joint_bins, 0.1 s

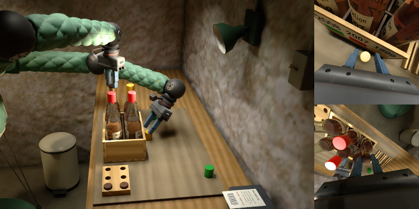R joints -43 140 56 115 122 -77 20, 664 -154 267, 0 0 -100, -66 76 0, 27. L joints 87 1 -87 58 -62 103 -108, 812 -202 69, -57 -11 -81, -19 98 0, 47. Torso joints 522. Camera 582 -1369 756, 20 88 -43, 98 -21 3

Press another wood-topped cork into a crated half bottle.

127 128 127 129 126 130 128 3 126 128 127 128 127 127 127 110 128
